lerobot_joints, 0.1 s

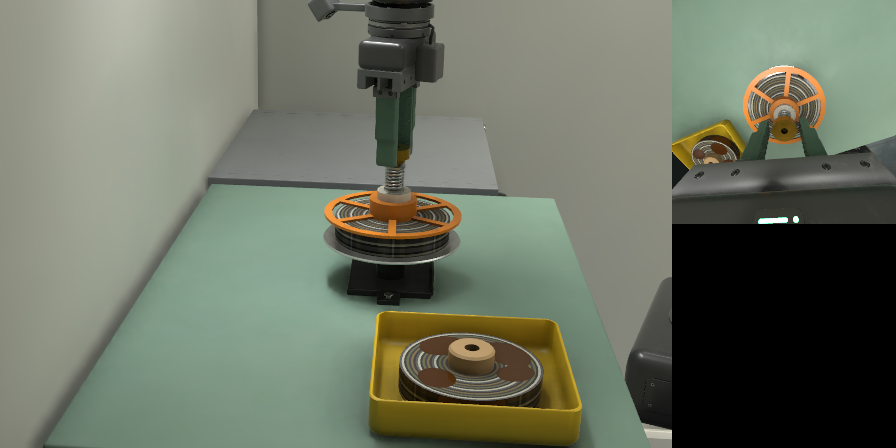R joints -39 18 91 0 71 -144, 422 209 152, -1 0 -100, 5 -100 0, 39. Torso joints 317. Camera 45 1160 441, 40 -85 -34, -90 -43 2
{"j1.pos": -38.7, "j2.pos": 18.5, "j3.pos": 90.5, "j4.pos": 0.5, "j5.pos": 71.1, "j6.pos": -144.2, "grip.pos": 36, "t1.pos": 317.0}

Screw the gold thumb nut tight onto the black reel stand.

{"j1.pos": -38.7, "j2.pos": 18.5, "j3.pos": 90.7, "j4.pos": 0.5, "j5.pos": 71.0, "j6.pos": -144.1, "grip.pos": 23, "t1.pos": 317.0}
